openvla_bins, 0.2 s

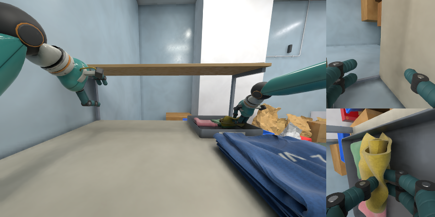R 422 59 632, 9 56 82, -4 83 -56, 4, tips 0 -11 144, 12 10 146, -12 10 146. L -238 -60 404, 3 29 96, -3 96 -29, 69, tips 0 44 145, 12 -42 146, -12 -43 146. Base. Head -6 9. Camera 235, 0 -99 -15

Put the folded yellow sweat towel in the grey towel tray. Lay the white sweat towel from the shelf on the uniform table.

128 131 125 123 128 128 0 128 128 128 128 128 128 128 128 128 128 128 128 128 128 128 141 128 128 128 128 128 128 128 128 128 128 128 128 128 128
